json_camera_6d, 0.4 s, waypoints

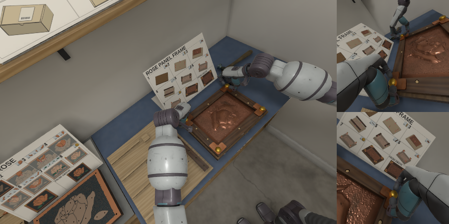R 350 -156 934, 13 49 86, -65 -62 45, 14, tips 24 34 133, 26 83 135, 8 54 92. L 93 41 863, 18 47 86, -36 85 -39, 14, tips 24 -33 133, 26 -82 135, 9 -54 92. Base. Camera 1607, -16 -52 -84
{"right": {"position": [0.350, -0.156, 0.934], "rotation": [-0.752, 0.617, -0.233, -0.646, -0.617, 0.450], "gripper": 0.014, "thumb": [0.024, 0.034, 0.133], "index": [0.026, 0.083, 0.135], "middle": [0.008, 0.054, 0.092]}, "left": {"position": [0.093, 0.041, 0.863], "rotation": [0.915, 0.238, -0.325, -0.358, 0.849, -0.388], "gripper": 0.014, "thumb": [0.024, -0.033, 0.133], "index": [0.026, -0.082, 0.135], "middle": [0.009, -0.054, 0.092]}, "base": [0.000, 0.000, 0.000]}

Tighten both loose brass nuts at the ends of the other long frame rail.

{"right": {"position": [0.350, -0.156, 0.934], "rotation": [-0.753, 0.615, -0.234, -0.645, -0.618, 0.450], "gripper": 0.014, "thumb": [0.024, 0.034, 0.133], "index": [0.026, 0.082, 0.135], "middle": [0.008, 0.054, 0.092]}, "left": {"position": [0.094, 0.040, 0.862], "rotation": [0.915, 0.239, -0.325, -0.359, 0.849, -0.387], "gripper": 0.015, "thumb": [0.024, -0.033, 0.133], "index": [0.026, -0.082, 0.135], "middle": [0.009, -0.054, 0.092]}, "base": [0.000, 0.000, 0.000]}
